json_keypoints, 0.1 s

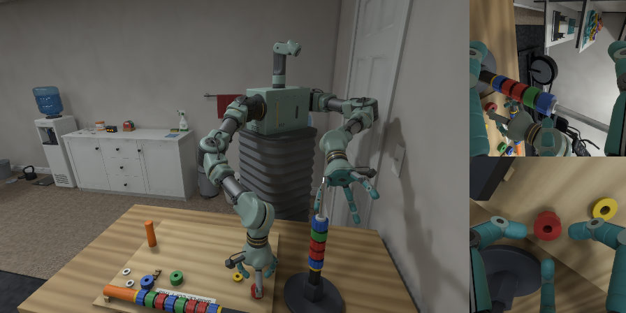R 524 -464 63, 0 0 -100, -87 49 0, 53, tips 0 -35 135, 29 17 135, -30 17 135. L 630 -236 303, 71 -50 -50, 64 15 75, 142, tips 0 82 147, 71 -41 147, -71 -41 147. Base. Camera 968 -763 671, -82 44 -35, 48 87 -4
{"right": {"points": [523.6, -463.7, 182.8, 555.3, -481.9, 62.9, 491.9, -446.3, 62.8], "thumb": [0.0, -34.6, 135.5], "index": [29.5, 17.2, 135.1], "middle": [-29.8, 17.1, 135.2]}, "left": {"points": [545.3, -175.9, 362.5, 681.9, -223.9, 363.7, 578.0, -248.9, 241.9], "thumb": [0.0, 82.0, 146.6], "index": [71.1, -41.0, 146.5], "middle": [-71.0, -41.1, 146.6]}, "base": [0.0, 0.0, 0.000]}

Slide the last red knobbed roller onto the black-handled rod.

{"right": {"points": [523.4, -462.7, 169.9, 555.1, -481.1, 49.9, 491.6, -445.4, 49.8], "thumb": [0.0, -34.7, 135.5], "index": [29.7, 17.4, 135.2], "middle": [-30.0, 17.4, 135.4]}, "left": {"points": [545.2, -175.9, 362.5, 681.8, -223.9, 363.8, 578.1, -248.8, 241.8], "middle": [-71.1, -41.1, 146.5]}, "base": [0.0, 0.2, 0.000]}
